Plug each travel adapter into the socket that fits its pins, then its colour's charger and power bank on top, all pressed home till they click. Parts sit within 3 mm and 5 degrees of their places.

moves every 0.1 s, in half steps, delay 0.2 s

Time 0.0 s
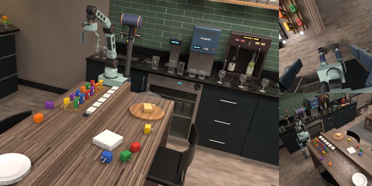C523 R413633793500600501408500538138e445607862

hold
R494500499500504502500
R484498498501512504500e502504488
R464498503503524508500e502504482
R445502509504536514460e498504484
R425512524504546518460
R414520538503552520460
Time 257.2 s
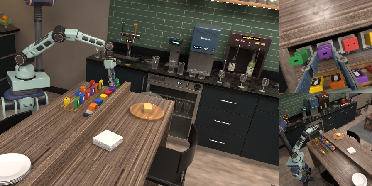C523 R470684716517598495471500404039e373599705

hold
hold
hold
hold
R500502500
hold
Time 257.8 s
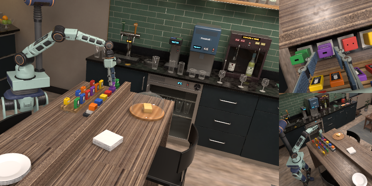C523 R470682716517598495471500404053e372599706

hold
hold
R500490500
R498476500
R491460505
R482450513500500500503
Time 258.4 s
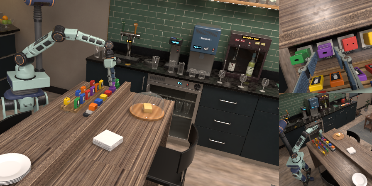C523 R470682716517598495471500404053e372599706

R465452525e468466502
R449462537
R432480550
R421496559
R415510562
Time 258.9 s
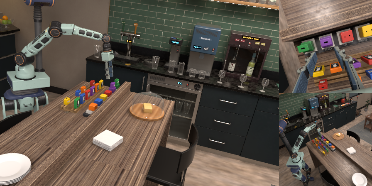C523 R463670721517598495471500404056e365590707

R415518562
R417526562
R421534559
R434540549
R445546540
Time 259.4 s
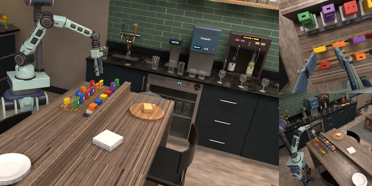C523 R438674740517598495471500404056e346576714

R465538527
R480528515
R491516505502498502500
hold
hold
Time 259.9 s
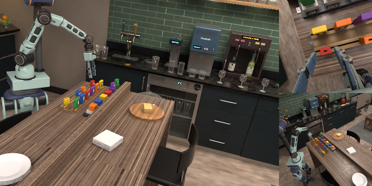C523 R427683747517598495471500404056e344574717

hold
R502508502500502500500
R503518504
R502532502
R502538500
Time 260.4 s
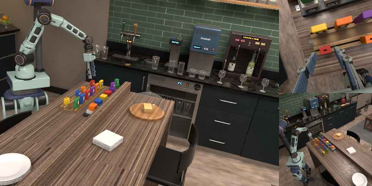C523 R427684748517598495471500404056e344575716

R502538500
R500534500
R500524500
R500514500
hold
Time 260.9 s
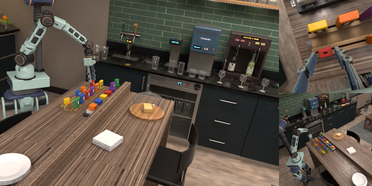C523 R427694748516599495471500404056e349577717

R500502500
R500500500500500500460
R500500500500500500460
R500500500500500500460
R500500500500500500460
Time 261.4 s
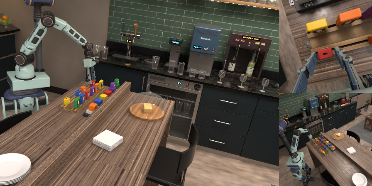C523 R427696748517599495471500404056e350578717

R500500500500500500490
R500500500500500500490
R500500500500500500490
hold
hold
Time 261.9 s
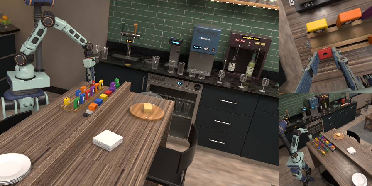C523 R427696748517599495471500404039e350578717

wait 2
R500492500
R500482498
R503464494e487494490
R510448485
R522436469
R532432455
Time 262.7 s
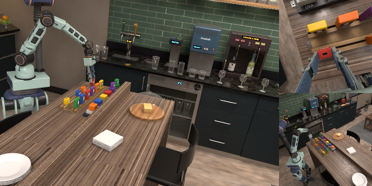C523 R428691747517598495471500404039e348577716

R542438438
R551446427
R556454418
R558464418
R559470415498500498500
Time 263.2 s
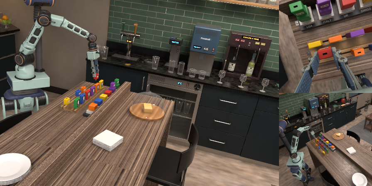C523 R439673731516599496471501404039e347577709

R561476413
R561486413
R560498417
R552514424
R542524438
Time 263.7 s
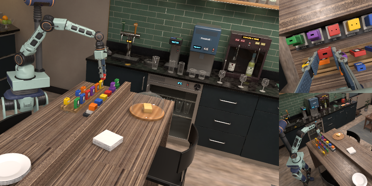C523 R455667708516599495471500404039e358586701

R529526460
R517524479
R507518491
R502510498
hold
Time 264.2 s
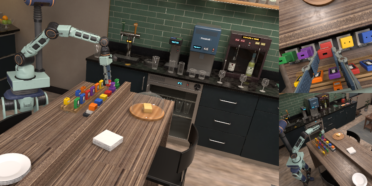C523 R464673696516599495471500404039e364593697

R500502500
hold
hold
R500506502
R500512502
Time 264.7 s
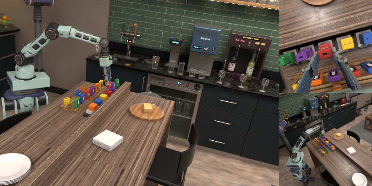C523 R464674696517598495471500404039e365593697

R500514500
R500512500
R500508500e501504490
R500508500e499502490
R500508500e499502496
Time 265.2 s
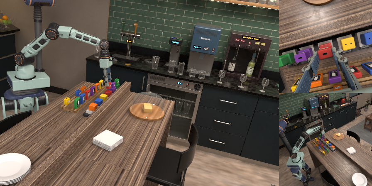C523 R464677696517598495471500404039e365594697

R500506500e500502500
R500506500
R500508500
hold
hold
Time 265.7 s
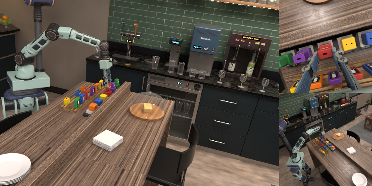C523 R464679696517598495471500404039e365595696

hold
R500506500
R500512500
R500520500
R500528500
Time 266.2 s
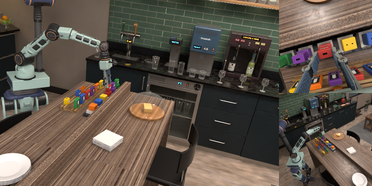C523 R464680696517598495471500404039e365595696

R500534500
R500538500502502502500
R500540500503502504500
R500546500
hold
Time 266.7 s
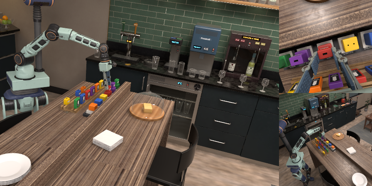C523 R464683696518598495471500404039e366595695

hold
R500540500
R500532500
R500518500
R500506500
R498498500500500502500
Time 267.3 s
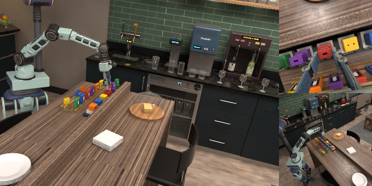C523 R464683696518598495471500404039e366596695

R498492500
R498490500
hold
R498490500500500500500
hold
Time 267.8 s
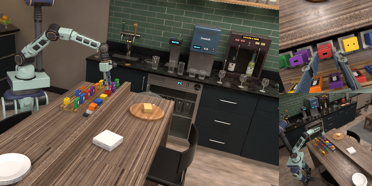C523 R464683696517598495471500404039e366595695

R498490500500500500514
hold
hold
hold
hold
hold
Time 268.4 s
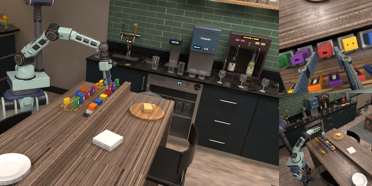C523 R464682696517598495471500404053e366595696

hold
R500490500
R498478500
R496462501
R492450497500500500503
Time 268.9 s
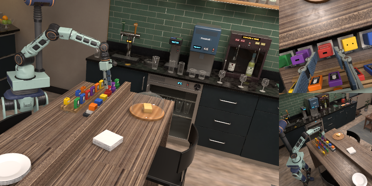C523 R464680696517598495471500404053e366595696

R478448489
R463454477
R443470463
R429486455
R422498448
